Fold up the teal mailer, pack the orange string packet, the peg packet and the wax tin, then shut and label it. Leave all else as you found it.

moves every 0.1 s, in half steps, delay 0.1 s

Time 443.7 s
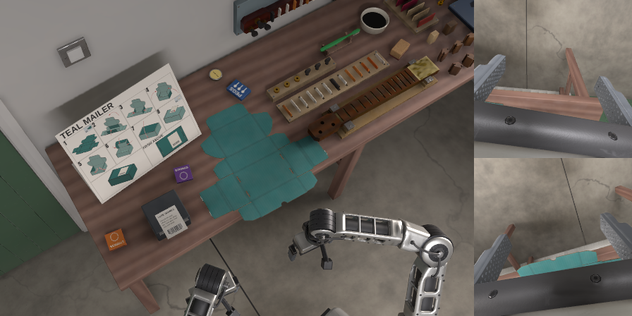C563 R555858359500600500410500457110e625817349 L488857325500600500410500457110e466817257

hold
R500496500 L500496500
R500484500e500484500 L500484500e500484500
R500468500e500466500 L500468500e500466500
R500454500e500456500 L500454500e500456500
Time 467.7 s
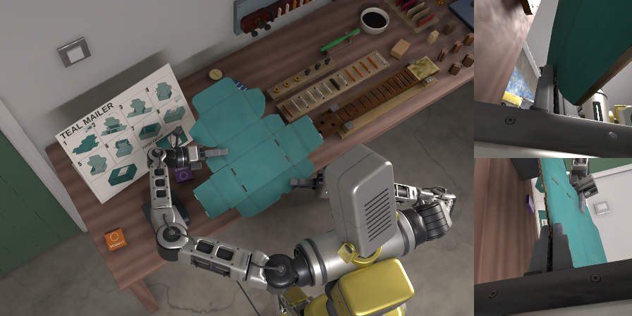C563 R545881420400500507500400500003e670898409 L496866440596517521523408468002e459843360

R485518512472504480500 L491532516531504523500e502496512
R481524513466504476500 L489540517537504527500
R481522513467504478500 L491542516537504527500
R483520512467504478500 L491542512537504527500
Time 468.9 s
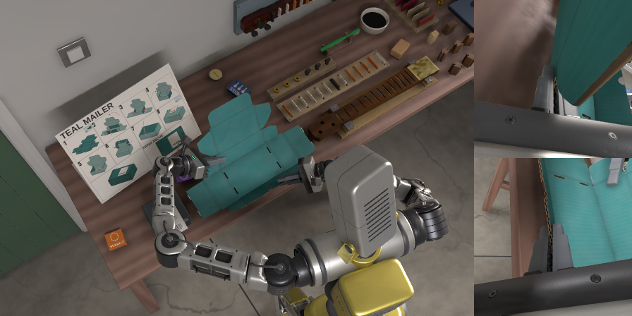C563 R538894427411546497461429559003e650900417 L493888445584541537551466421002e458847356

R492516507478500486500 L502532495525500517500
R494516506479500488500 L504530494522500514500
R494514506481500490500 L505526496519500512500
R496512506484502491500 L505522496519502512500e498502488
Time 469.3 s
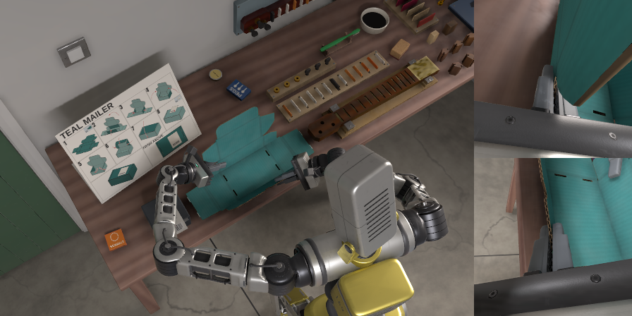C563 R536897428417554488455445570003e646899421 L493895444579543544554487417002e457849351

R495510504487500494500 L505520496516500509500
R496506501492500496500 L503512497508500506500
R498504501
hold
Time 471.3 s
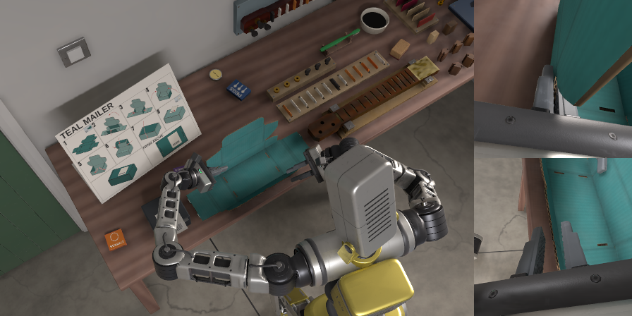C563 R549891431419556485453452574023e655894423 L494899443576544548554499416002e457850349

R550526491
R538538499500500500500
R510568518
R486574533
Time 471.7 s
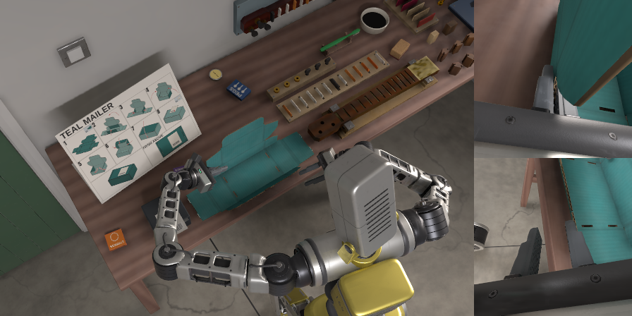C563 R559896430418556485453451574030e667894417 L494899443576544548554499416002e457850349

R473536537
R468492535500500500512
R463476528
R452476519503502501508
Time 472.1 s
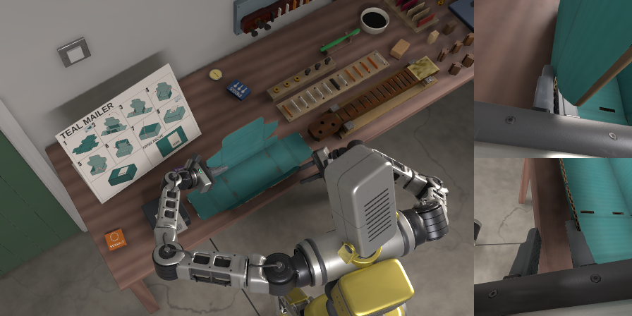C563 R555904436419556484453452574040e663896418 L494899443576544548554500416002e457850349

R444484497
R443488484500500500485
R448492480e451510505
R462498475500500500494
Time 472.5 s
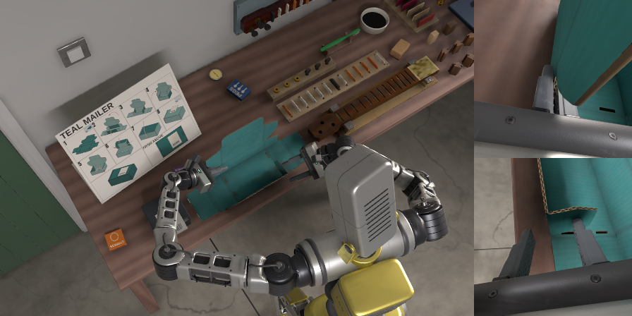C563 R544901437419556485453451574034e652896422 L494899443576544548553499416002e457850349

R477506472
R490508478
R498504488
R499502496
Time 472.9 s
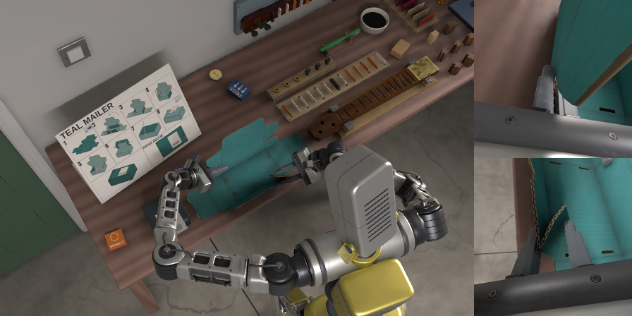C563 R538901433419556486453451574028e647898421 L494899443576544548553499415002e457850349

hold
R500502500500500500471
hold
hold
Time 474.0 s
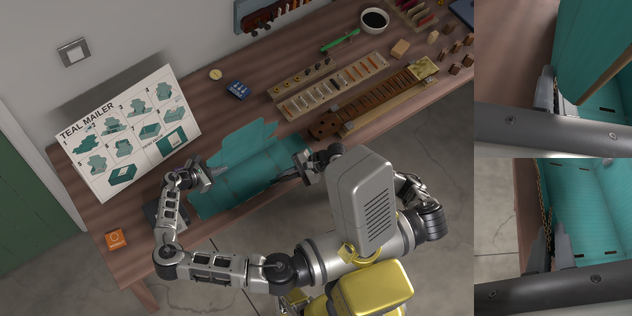C563 R538901432418556486454451574007e647899421 L494899443576544548554499416002e457850349

hold
hold
hold
hold
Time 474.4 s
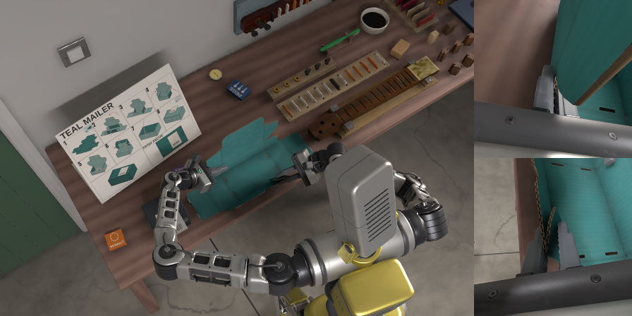C563 R538901432419556485453452574014e647898421 L494899443576544548554499416002e457850349

R507494502
R525482506
R543472508
R550468510
R541472509
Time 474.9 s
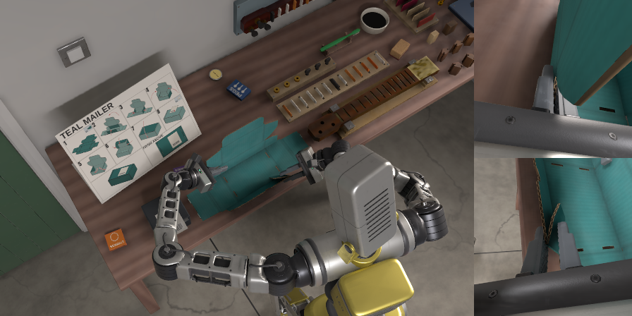C563 R543898433419556486453452574014e651897422 L494899443576544548554499416002e457850349

R523484505
hold
hold
hold
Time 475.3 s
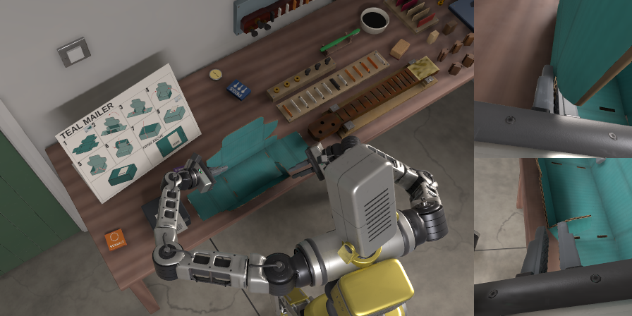C563 R549894434419556486453452574014e655895422 L494899443576544548554499416002e457850349

R499494522488500491506
R499488545478500480511
R501482557472502474500
R500484555472502474505
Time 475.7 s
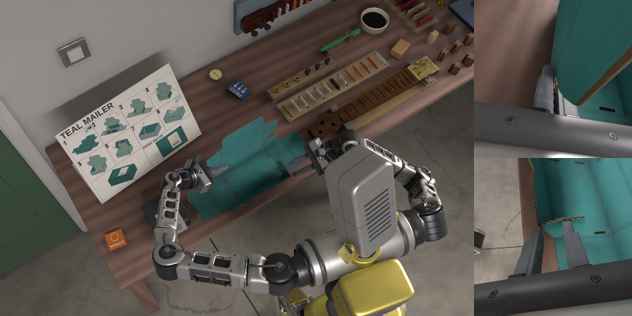C563 R549893438423560481450461578025e652892426 L494899443576544548554499416002e457850349

R498484556472502476500
R491486558476502479500
R480488569481502483500
R466492578485500488500
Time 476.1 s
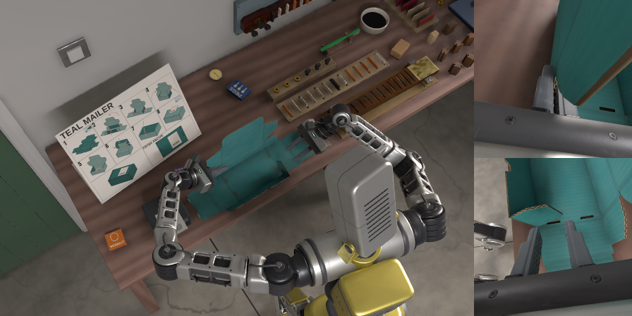C563 R548890451434568469447486584030e642883436 L494899443576544548554499416002e457850349

R457496583488500491500
R455500582492502494500
R461502569497502497500
R467506552499500498500
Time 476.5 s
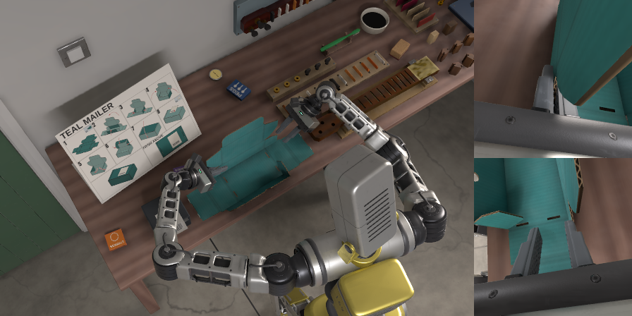C563 R540888467438569462446498584030e625871442 L494899443576544548554499416002e457850349

R473508543
R472508542
R475522530499502498500
R474550505
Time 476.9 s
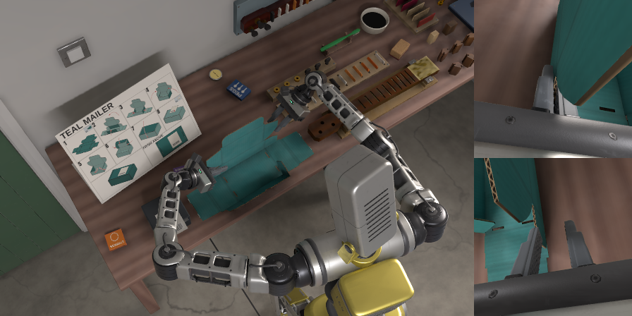C563 R534890477439569461446500584030e611859442 L494899443576544548554499416002e457850349

R485560486
R501538472
R515512463501502502512
R514502455494500513500
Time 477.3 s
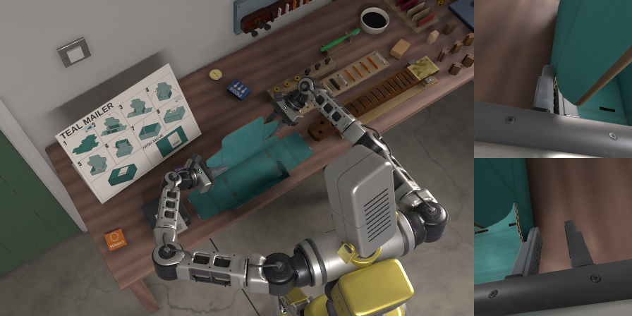C563 R530899475440569461446500584030e609862440 L494899443576544548554499416002e457850349

R504500450486500522517e543570483
R484500448480500528500
R468500450479500531491
R459500461479498531500
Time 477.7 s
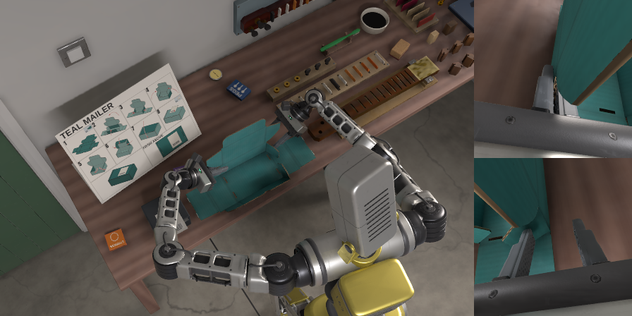C563 R531899465431557457447500585048e618876437 L495899442577544547552499415002e457850349

R459498474482500528495
R464500487490500519500
R473500497
R485498501500500500500
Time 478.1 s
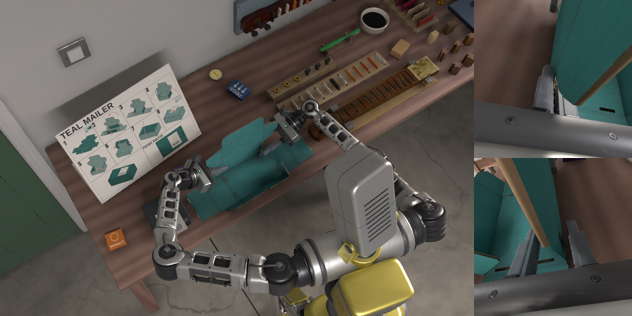C563 R523899459422538450446500584034e614881433 L494899443576544548554499416002e457850349

hold
hold
R501502502500500500466
hold
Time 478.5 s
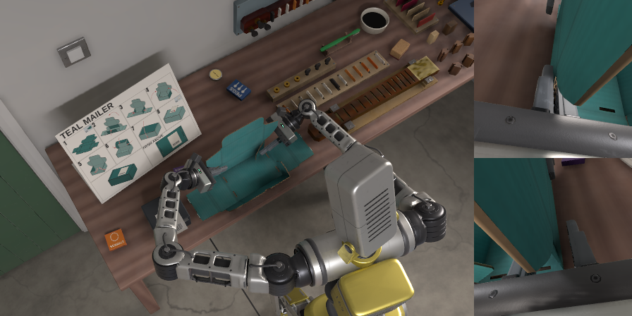C563 R521898459422538450446500584034e612880433 L494899443576544548554499416002e457850349

hold
hold
hold
hold
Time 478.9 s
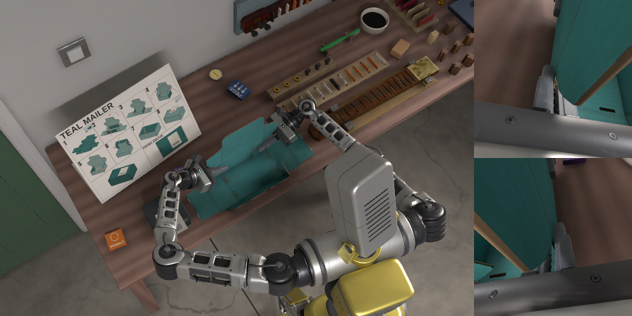C563 R521899459422537449445500584006e612880433 L494899443576544548554499416002e457850349

hold
hold
R498500501500504500510
R498500501500504500508
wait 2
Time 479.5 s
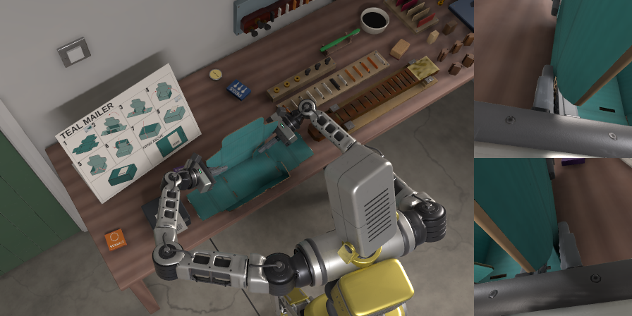C563 R521899459422537450446500584014e612880433 L494899443576544548554499416002e457850349

R506498504500500500500
R522490514
R538482525
R545478531
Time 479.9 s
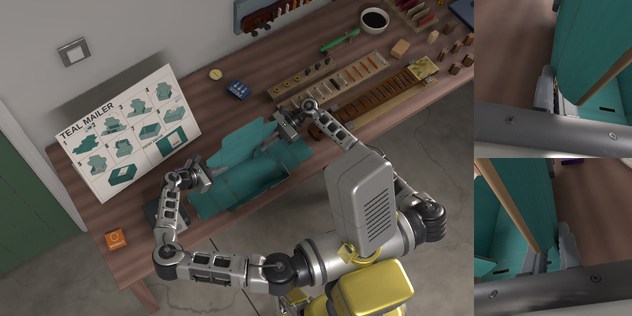C563 R524897461422538450446500584014e614880434 L494899443576544548554499416002e457850349

R542480528
R525488517
hold
hold
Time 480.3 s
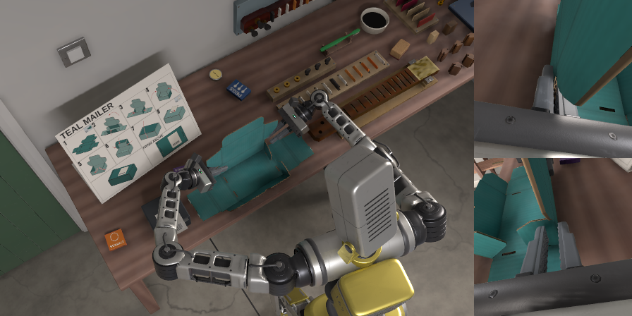C563 R531894466422537450447500584014e618878436 L494899443576544548554499416002e457850349

R499500498
hold
hold
hold
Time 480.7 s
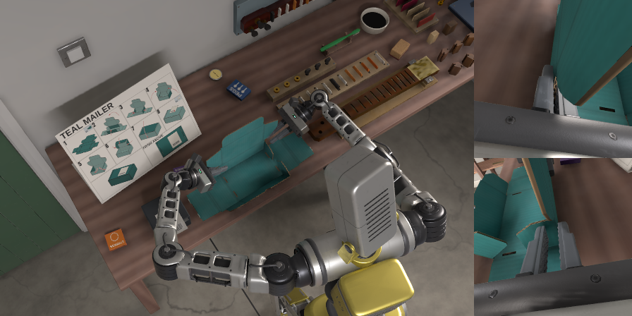C563 R531894466422537450446500584014e618878436 L494899443576544548554499416002e457850349

R510496499500516489506
R520490495501534478500
R526486491499544473507
R528484488499550473500e573526489
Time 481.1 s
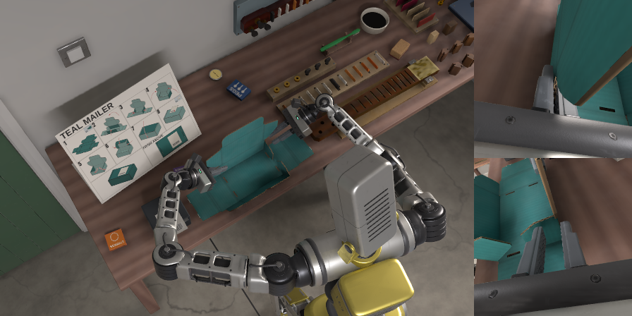C563 R534893465419546463461504592027e625882435 L494899443576544548554499416002e457850349

R526484484499556473503e564520490
R521486480498558477500
R512488474499560479500
R506492470500560483500
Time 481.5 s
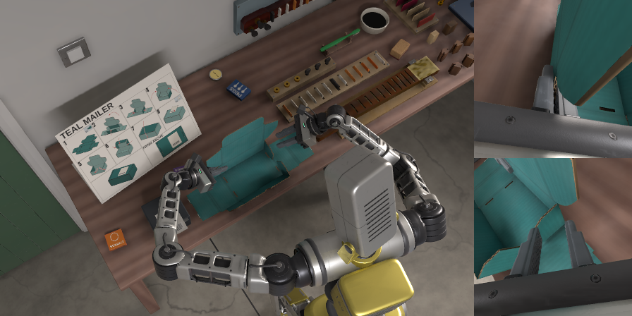C563 R539890462421561496502509600030e639887433 L494899443576544548554499416002e457850349

R501494468502562487500e488512489
R501494466502564489500e466518487
R499494466504564492500
R501492468505564496500e445506494
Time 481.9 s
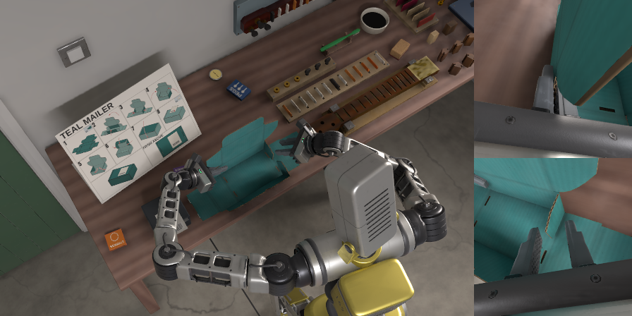C563 R539888454433568531546505589030e638889431 L494899443576544548554499416002e457850349

R501492466506564500500e444484509
R502490463509564501500e445442536
R503508471512552504500e461414552
R500542487511528507500e495410553
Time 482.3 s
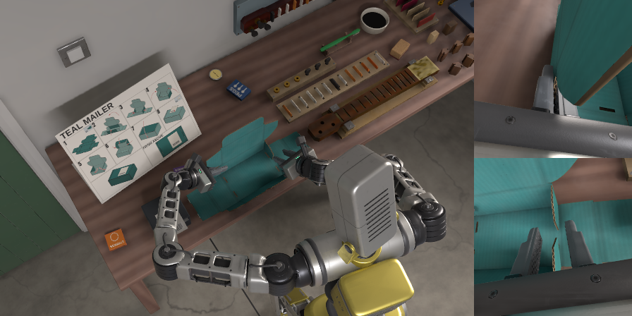C563 R539887447455565561580500560030e627885434 L494899443576544548554499416002e457850349

R500576500508508506500e512412545
R498588501508500506500e499404539
R496574506506500504500e481402530
R490540519e480434516
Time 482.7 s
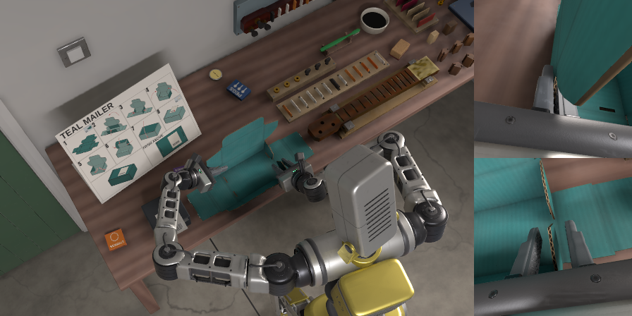C563 R539902446456557569584499554030e625866444 L494899443576544548554499416002e457850349

R485510529497500499497e489466506
R482500528492500496500
R483498529491502493496
R483498529490502491500
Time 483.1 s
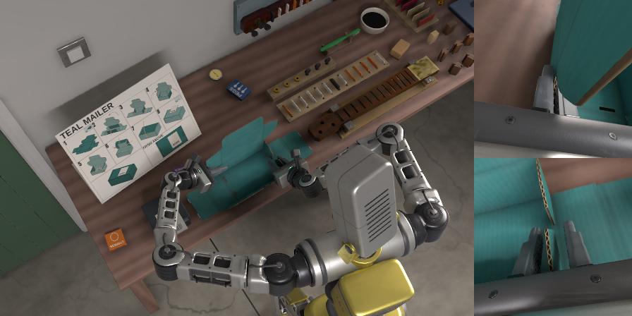C563 R535903451456560567584501554026e623855446 L494899443575544549555500416002e457850348

R485498524493500492500
R492500513
R498500505499500498474
R500500500
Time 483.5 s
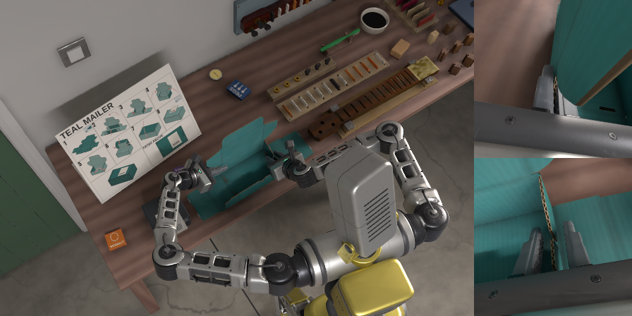C563 R533903455459564565584500554026e622854446 L494899443576544549554500416002e457850348

hold
hold
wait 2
L502500499500500500518
hold
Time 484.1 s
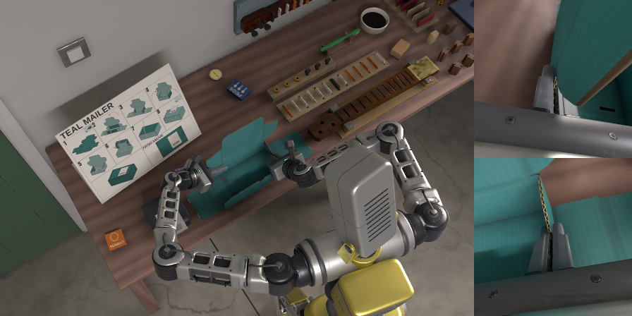C563 R533903455459564565584500554002e622854446 L494899443576544549554500416002e457850348

hold
hold
L487494494499500503500
L465478478496500508500
